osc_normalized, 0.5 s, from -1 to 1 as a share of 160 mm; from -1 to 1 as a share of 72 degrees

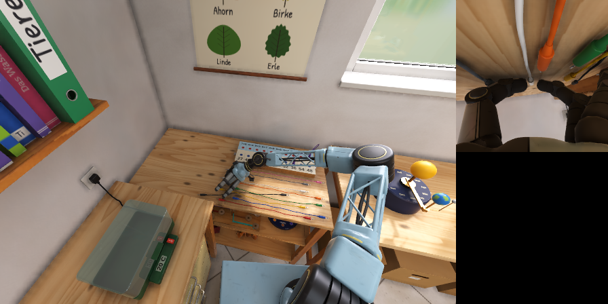R 693 260 10, 4 71 -70, -96 21 16, 17, tips 0 -21 157, 30 124 157, 0 19 160, -30 125 157. Base. Camera 20 207 933, 70 4 -72, 5 -100 0

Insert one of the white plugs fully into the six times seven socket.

[0.003, 0.010, 0.012, 0.000, 0.000, 0.000, 0.91, 0.000, 0.030, -0.001, 0.000, 0.000, 0.000, 0.000, -0.038, 0.000, 0.000, 0.000, 0.000, 0.000, 0.000, 0.000]
